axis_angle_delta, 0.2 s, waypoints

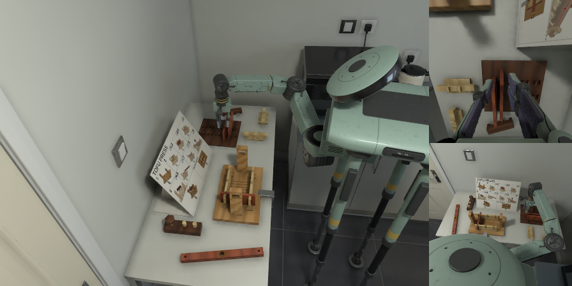R 713 -160 141, 0 0 -100, 99 14 0, 30. Base. Camera 259 1049 1227, 28 -67 -69, -94 -33 -7

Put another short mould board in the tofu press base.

position: 0.4 -0.8 -0.9; rotation: -0.11 -0.49 -0.86 0.6
base: 0.0 0.0 0.0
